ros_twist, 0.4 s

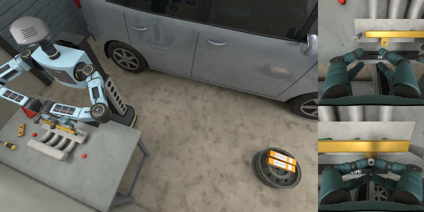R 343 -81 927, 0 0 -100, -1 -100 0, 10, tips 19 -13 109, 19 13 108, -19 7 108, -19 -6 108. L 345 117 1001, 0 0 -100, -2 -100 0, 32, tips 19 24 131, 19 -24 131, -19 -24 131, -19 24 131. Base. Camera 501 870 1950, -42 -21 -88, -33 94 -6

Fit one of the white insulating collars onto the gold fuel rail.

right_twist: {linear: {x: -0.001, y: 0.000, z: -0.011}, angular: {x: 0.00, y: 0.00, z: 0.00}}
right_gripper: {position: 0.010}
right_thumb: {thumb_x: 0.000, thumb_y: -0.007, thumb_z: 0.003}
right_index: {index_x: 0.000, index_y: 0.011, index_z: 0.005}
right_middle: {middle_x: 0.000, middle_y: 0.007, middle_z: 0.003}
right_ring: {ring_x: 0.000, ring_y: -0.005, ring_z: 0.002}
left_twist: {linear: {x: 0.000, y: 0.000, z: 0.000}, angular: {x: 0.00, y: 0.00, z: 0.00}}
left_gripper: {position: 0.032}
left_thumb: {thumb_x: 0.000, thumb_y: 0.000, thumb_z: 0.000}
left_index: {index_x: 0.000, index_y: 0.000, index_z: 0.000}
left_middle: {middle_x: 0.000, middle_y: 0.000, middle_z: 0.000}
left_ring: {ring_x: 0.000, ring_y: 0.000, ring_z: 0.000}
cmd_vel: {linear: {x: 0.000, y: 0.000}, angular: {z: 0.000}}
